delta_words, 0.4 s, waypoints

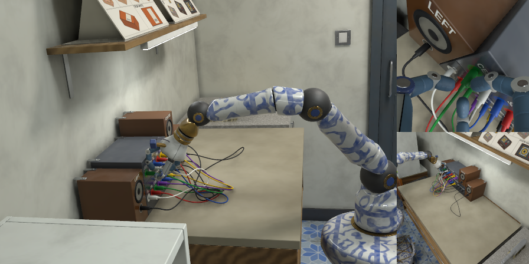R -181 551 1338, -62 77 14, -5 -23 97, 25, tips 0 -21 133, 17 10 132, -18 10 132. Base. Camera 687, -3 30 95, 100 8 0

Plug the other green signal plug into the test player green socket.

R right 10 up 5 near 2 open 1t500500500i500500500m498501501 B500500500
